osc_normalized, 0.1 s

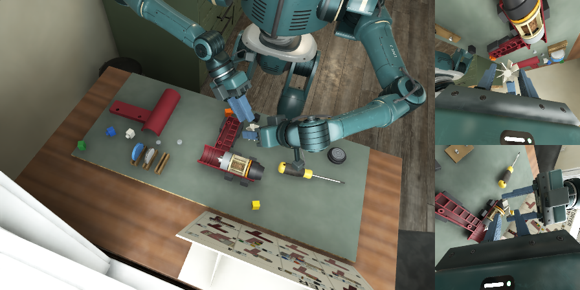R 470 13 186, 30 64 -71, 30 64 71, 28. L 486 49 153, -30 -64 -71, 72 -64 27, 47. Base. Camera 973 99 839, -51 -16 -85, -36 93 3

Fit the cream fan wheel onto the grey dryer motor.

[0.012, 0.030, -0.026, 0.000, 0.000, 0.000, 0.48, 0.000, 0.000, 0.000, 0.000, 0.000, 0.000, 0.21, 0.000, 0.000, 0.000]
